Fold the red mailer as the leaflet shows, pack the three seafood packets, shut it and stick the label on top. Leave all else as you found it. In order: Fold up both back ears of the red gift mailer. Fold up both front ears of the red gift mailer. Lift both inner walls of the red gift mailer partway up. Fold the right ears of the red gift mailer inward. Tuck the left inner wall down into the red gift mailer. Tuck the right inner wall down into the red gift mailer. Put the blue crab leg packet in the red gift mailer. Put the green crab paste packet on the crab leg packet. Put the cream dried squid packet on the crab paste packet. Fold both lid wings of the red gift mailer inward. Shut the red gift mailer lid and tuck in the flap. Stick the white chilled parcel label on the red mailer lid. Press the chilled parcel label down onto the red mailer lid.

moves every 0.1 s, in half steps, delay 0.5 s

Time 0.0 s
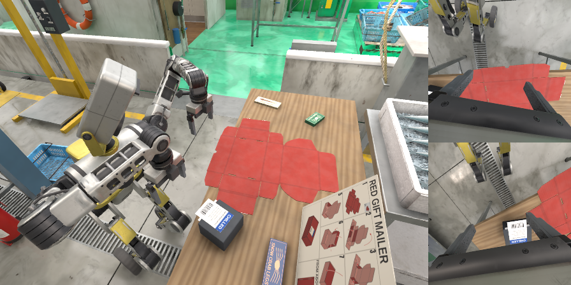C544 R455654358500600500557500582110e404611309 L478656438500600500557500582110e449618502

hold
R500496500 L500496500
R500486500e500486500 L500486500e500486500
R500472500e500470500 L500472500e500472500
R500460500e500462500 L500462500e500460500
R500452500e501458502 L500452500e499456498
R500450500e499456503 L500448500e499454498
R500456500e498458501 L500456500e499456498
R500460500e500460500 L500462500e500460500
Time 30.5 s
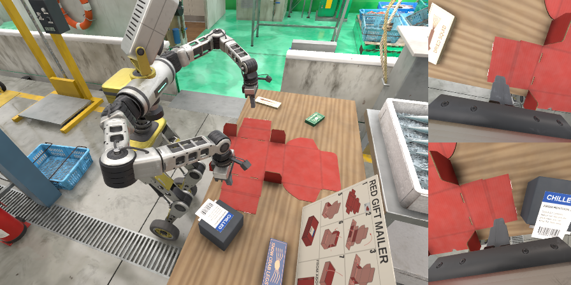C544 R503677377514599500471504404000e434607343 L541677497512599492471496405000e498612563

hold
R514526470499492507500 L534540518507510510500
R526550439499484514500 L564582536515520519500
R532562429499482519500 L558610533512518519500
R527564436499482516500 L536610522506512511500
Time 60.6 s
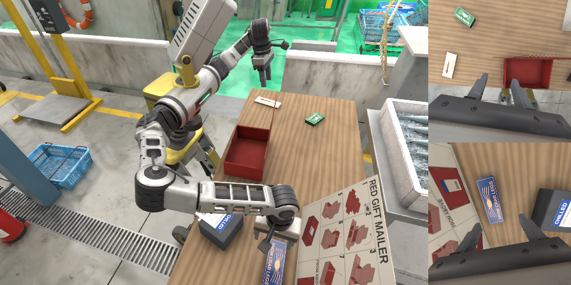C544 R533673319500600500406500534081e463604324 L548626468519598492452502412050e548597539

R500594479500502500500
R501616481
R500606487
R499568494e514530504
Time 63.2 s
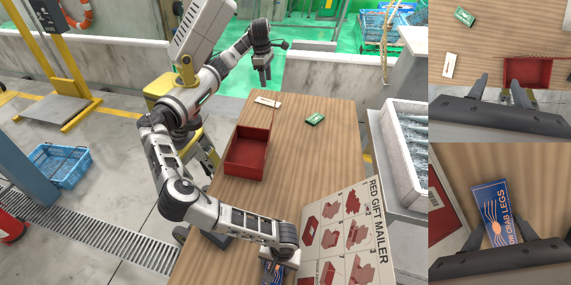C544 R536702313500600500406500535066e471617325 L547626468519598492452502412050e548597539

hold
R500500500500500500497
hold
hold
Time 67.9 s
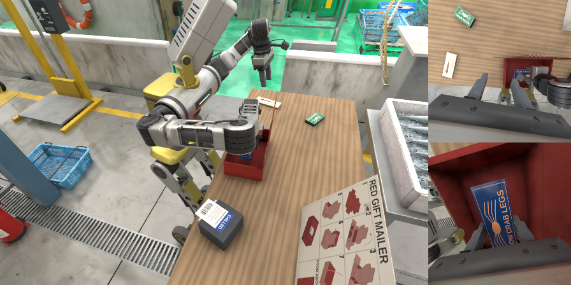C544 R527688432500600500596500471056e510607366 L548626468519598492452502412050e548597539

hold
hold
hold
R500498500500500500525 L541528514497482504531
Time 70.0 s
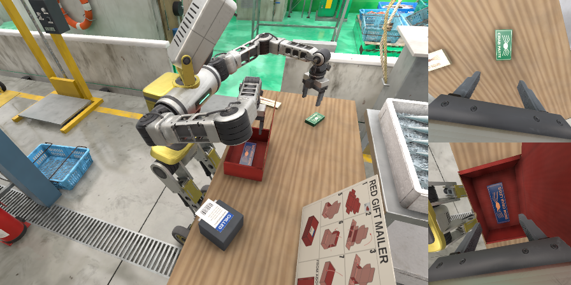C544 R527662432500600500596500471081e506596364 L611668488502600499547498412081e555612536

hold
hold
hold
hold
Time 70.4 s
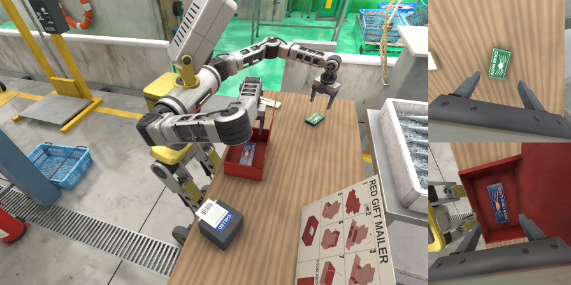C544 R527662432500600500596500471081e506596364 L624676492499600500564500423081e561613527

L501498502
L499498503
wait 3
L499548503
L498596505500498500500
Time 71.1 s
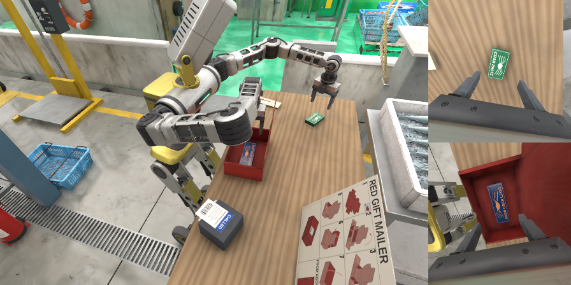C544 R527662432500600500596500471081e506596364 L624675492500600500564500423081e561613527

L499616507
L497604504
L496568502
L500530500
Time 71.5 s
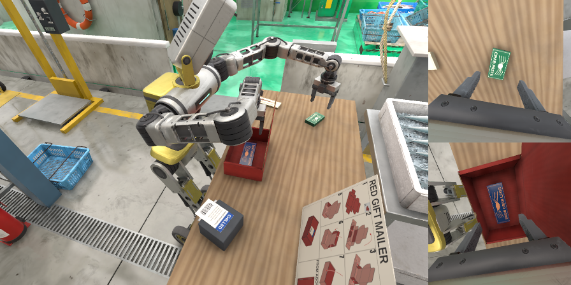C544 R527662432500600500596500471081e506596364 L624676492500600499564499423081e561613527

L502508499
hold
hold
L500498500500500500497
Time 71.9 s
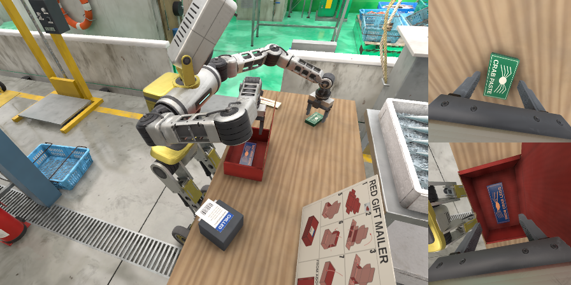C544 R527662432500600500596500471081e506596364 L623700493500600500564500423081e562621525

hold
L500500500500500500497
hold
L498500501500500500497
hold
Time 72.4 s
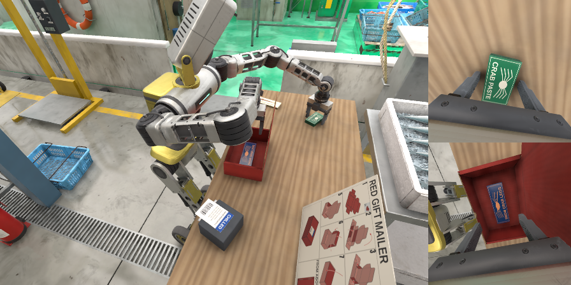C544 R527662432500600500596500471081e506596364 L623702493500600500564500423081e563623524

L501500502500500500497
hold
L499500498500500500497
hold
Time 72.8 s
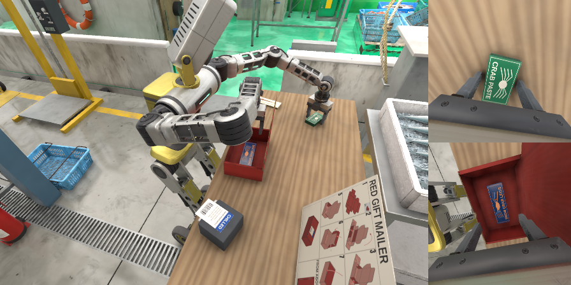C544 R527662432500600500596500471081e506596364 L623701493500600500564500423075e563623524

L500500500500500500497
hold
L500500500500500500497
hold
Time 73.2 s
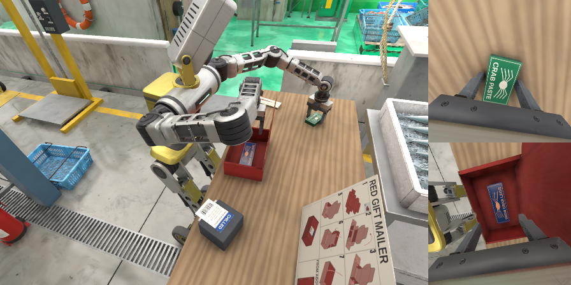C544 R527662432500600500596500471081e506596364 L623702493500600500564500423069e563623525

L500500500500500500497
hold
L500500500500500500497
hold
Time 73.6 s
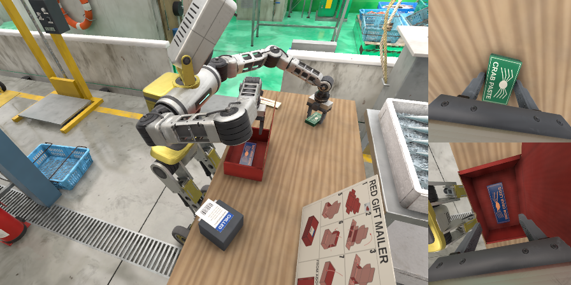C544 R527662432500600500596500471081e506596364 L623701493500600500564500423063e563623525

L500500500500500500497
hold
L500494500
L500462500
Re499500498 L500426500e495466512
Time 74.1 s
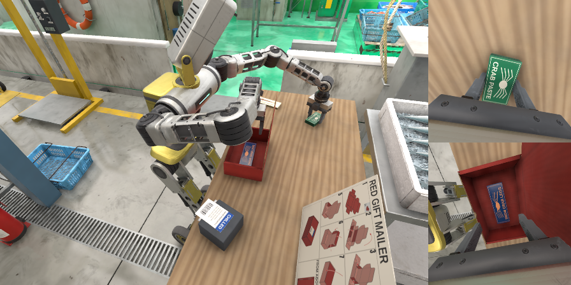C544 R527662432500600500596500471081e506596364 L623701493500600500564500423055e563623525

L500410500
L500410500
L500416500
L500424500
L500450500
L500480500
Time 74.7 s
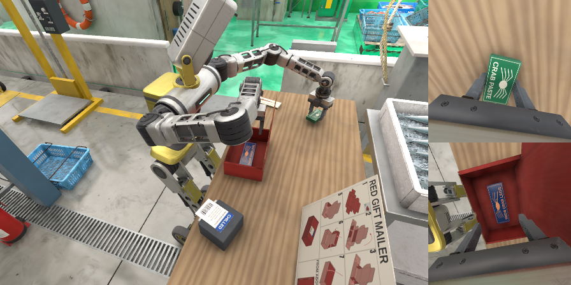C544 R527662432500600500596500471081e506596364 L623693493500600500564500423055e562619526

L502496499
L502498499
hold
hold
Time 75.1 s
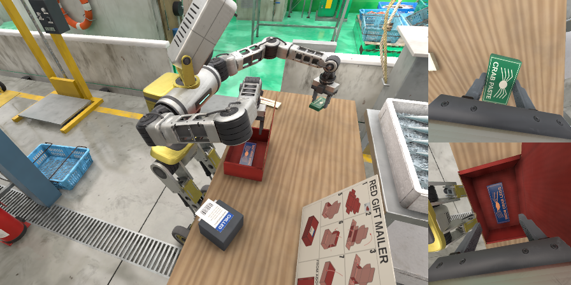C544 R527662432500600500596500471081e506596364 L623675493500600500564500423055e560613528

B496500502
B486500508
B472500516
R496498502500500500500 B459499524
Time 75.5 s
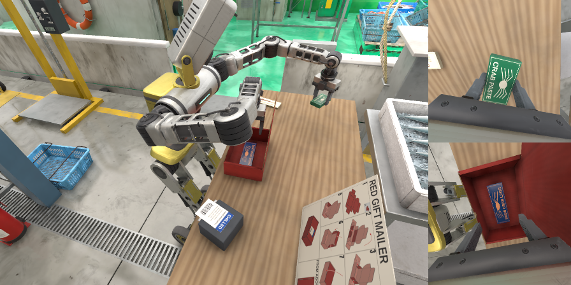C544 R527662432500600500596500471081e506596364 L623672493500600500564500423055e560612528

L496498505 B450498530
B444498533
R498500501 B441498534
B443499534
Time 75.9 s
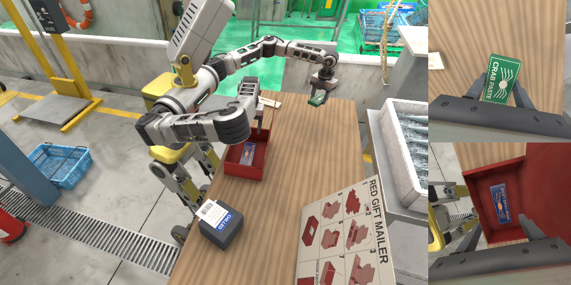C544 R524662435500600500596500472081e505596366 L620672498500600500566500424055e557612530

B449499531
B458499525
B469499518
L503500496 B483499510
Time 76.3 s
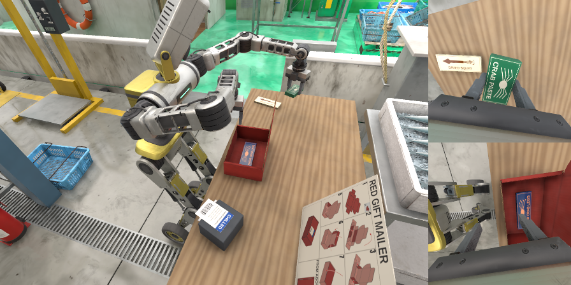C544 R505662451500600500598500481081e493596379 L593672523500600500572500431055e531613548

hold
hold
hold
hold
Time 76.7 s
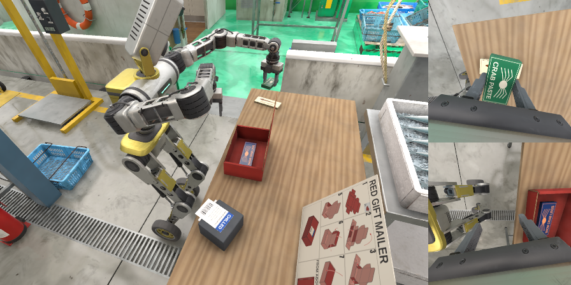C544 R485662465500600500600500490081e479596393 L567672544500600499578499438055e500613565

hold
hold
L487500466500530500500
L475500432500562500500
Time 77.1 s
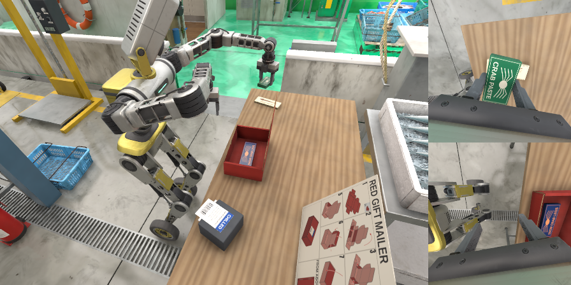C544 R483662466500600500600500491081e476596396 L564672546500600500579500438055e495613567

L470498418500572500500
L471498420500572500500
L470500421500572500500
L470500418500572500500
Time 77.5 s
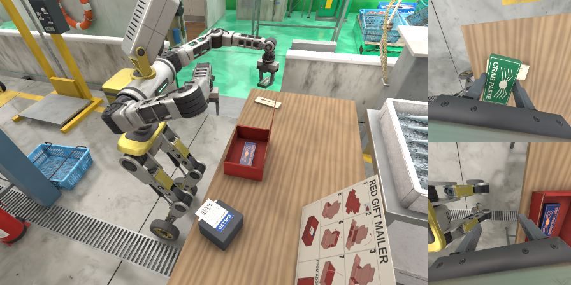C544 R483662467500600500600500491081e476596396 L564672545500600500577500436055e495613567

L471500420500572500500
L471500420500572500500e518490475
L470500417498572501500e523490467
L468500410498572501500e527494461
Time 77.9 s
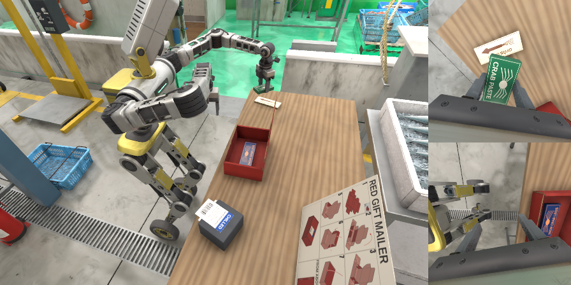C544 R482662467500600500600500491081e476596396 L557672528500600500532500405055e495612566

L467502400500572500500e529494453
L468502388500570500500e536494436
L468502379500570500500
L467504377500570500500
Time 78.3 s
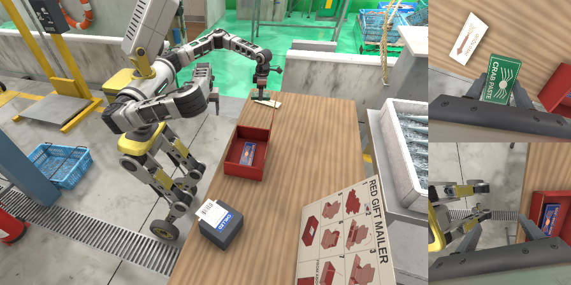C544 R482662467500600500600500491081e476596396 L550672510501600500477500403055e499611562

L467506377500570500500
L468504375498570501500
L468504375498572501500
L467504377500572500500
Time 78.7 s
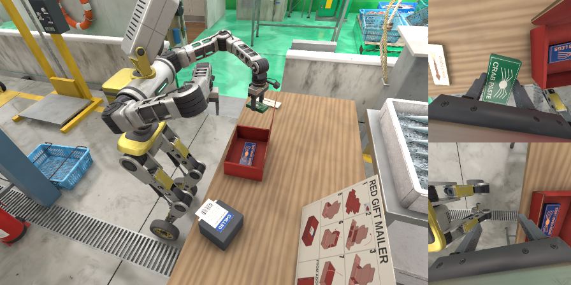C544 R482662467500600500600500491081e476596396 L543673486500600500429500430055e506610551

L467504382500568500500
L470502392500560500500e491500398
L481502431499538498500e491498432
L494500472497518499500
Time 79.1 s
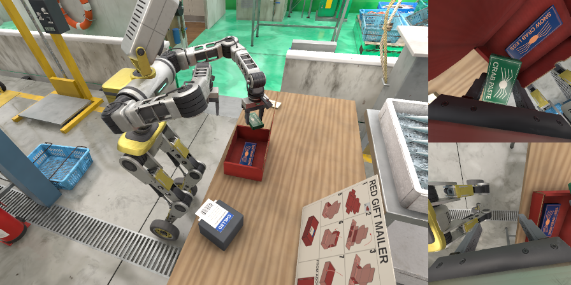C544 R482662467500600500600500491081e476596396 L535674459500600500403500477055e513611530

hold
L502498499
hold
hold
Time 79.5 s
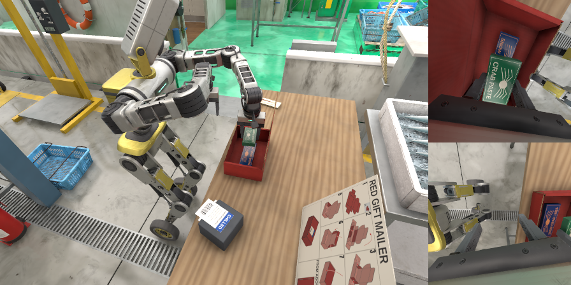C544 R482662466500600500600500491081e476596396 L528675434500600501403500525055e513612506

hold
hold
hold
hold
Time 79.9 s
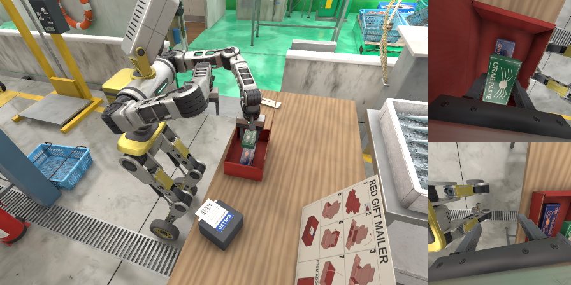C544 R482662467500600500600500491081e476596396 L528675432500600500404500529055e512612503

hold
L497538499
L493574499500502500500
L494588501
L498582501
L500556500
L500528500
hold
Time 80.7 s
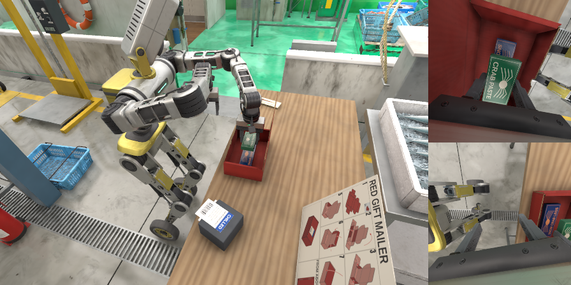C544 R482662467500600500600500491081e476596396 L527680432500600500404500529055e512614502

hold
hold
L500500500500500500529
hold
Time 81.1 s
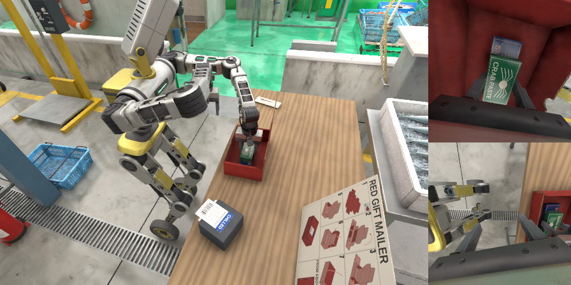C544 R482662466500600500600500491081e476596396 L527695432500600500405500530055e512623501

hold
hold
L500478500
L500436500
L500416500
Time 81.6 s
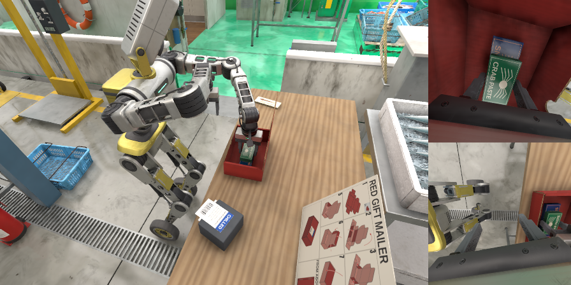C544 R482662467500600500600500491081e476596396 L527696432500600500405500530075e512623501

L498428501
L510450528500490500500
L531470576502474499500
L544480608500464500500
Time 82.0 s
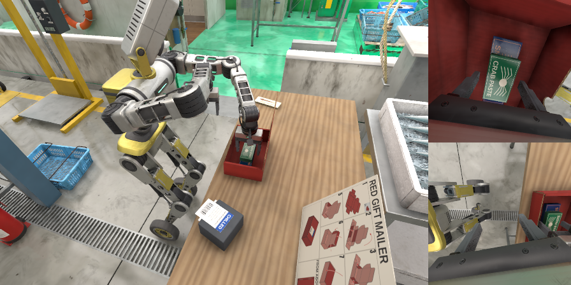C544 R482662466500600500600500491081e476596396 L527692432500600500405500530084e512623501

L546482618501460502500
L546482618501458502500
L546482618500458500500e486488593
L546484618500460500500e481488585
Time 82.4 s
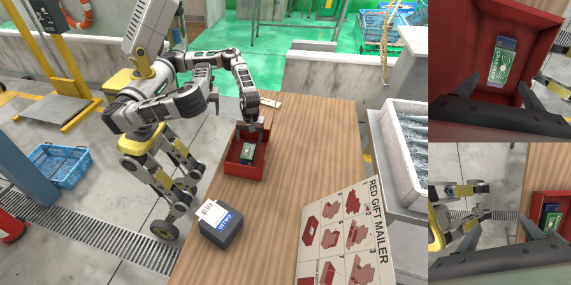C544 R482662466500600500600500491081e476596396 L529678437500600500403500524084e513614505

L546486618500460500500e478492577
L546492618500460500500
L546500618502460499500
L546506618503460501500
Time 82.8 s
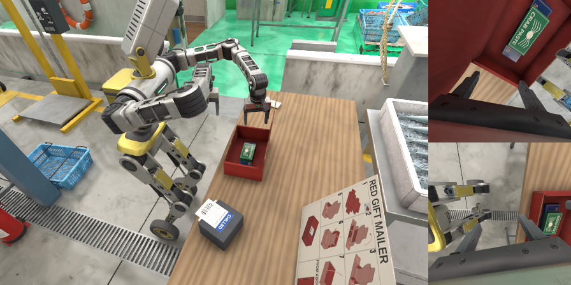C544 R482662466500600500600500491081e476596396 L539674463500600500400500493084e513612527

L546510618501458502500
L546512618500458500500
L546512618502460499500
L546510613502462499500
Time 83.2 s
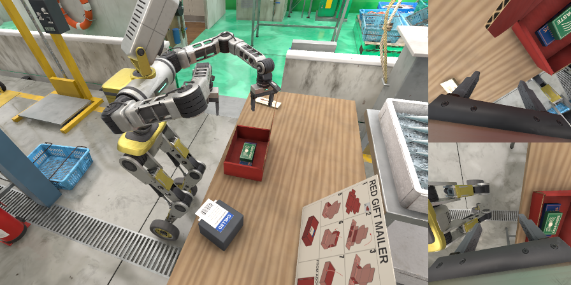C544 R482662467500600500600500491081e476596396 L550671489500600499407500463084e508610546

L544510610500462500500
L534508586500470500500
L517504545502484499500
L507500512e499490498
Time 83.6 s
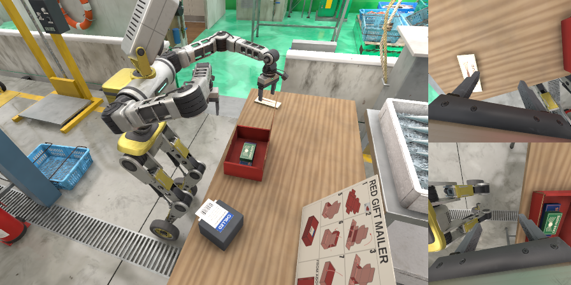C544 R482662467500600500600500491081e476596396 L560673515500600500424500435084e503613557

Le499490498
L502500499
L500502500500500500500
hold
